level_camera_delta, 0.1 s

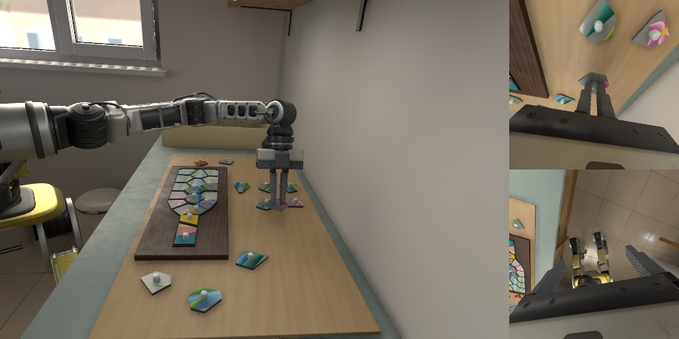R -505 100 283, 0 100 0, -80 0 -60, 110. L 82 351 651, 4 95 -32, 100 -1 9, 11. Base. Camera 431, 3 39 92, 100 -7 0

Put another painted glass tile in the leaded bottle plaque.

R500500500 L435500521500527501489 B500500500
